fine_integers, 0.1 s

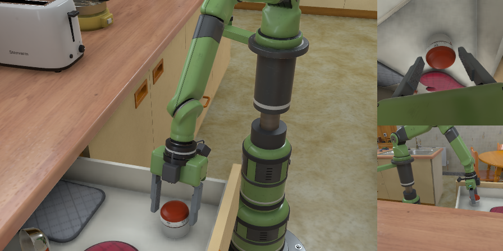R 541 140 46, 24 9 -97, -34 94 0, 80. Camera 991 649 702, -59 -60 -54, -71 70 -1
54067,13974,4650,-4993,28399,636,8000

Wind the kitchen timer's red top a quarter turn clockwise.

54047,13993,4634,-4991,28391,637,5200
